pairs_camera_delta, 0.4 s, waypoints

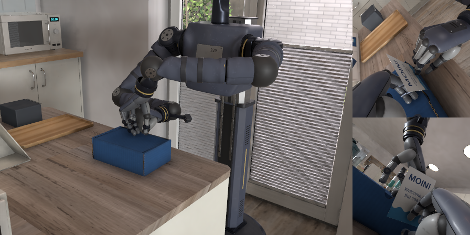R -141 54 1269, -52 74 -43, -34 -64 -69, 7, tips 15 31 125, 15 63 125, 7 44 74, -10 40 66, -21 39 60. L -115 43 1181, 14 97 19, 80 1 -60, 26, tips 15 -26 124, 24 -67 126, 6 -67 125, -10 -40 66, -22 -39 60. Base. Camera 1379, 2 -95 -32

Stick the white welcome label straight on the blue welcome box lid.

R: position x=-1 y=+1 z=-2 rotation rx=+0.0 ry=+0.1 rz=+0.0 grip=+2 thumb thumb_x=+0 thumb_y=+0 thumb_z=+0 index index_x=-1 index_y=+5 index_z=+2 middle middle_x=+0 middle_y=-1 middle_z=-1 ring ring_x=+0 ring_y=+0 ring_z=+0 little little_x=+0 little_y=+0 little_z=+0 | L: position x=+2 y=-8 z=-9 rotation rx=+0.4 ry=-0.1 rz=-0.5 grip=+2 thumb thumb_x=+0 thumb_y=+0 thumb_z=+0 index index_x=+1 index_y=-4 index_z=+1 middle middle_x=+0 middle_y=+0 middle_z=+0 ring ring_x=+0 ring_y=+0 ring_z=+1 little little_x=+0 little_y=+0 little_z=+0
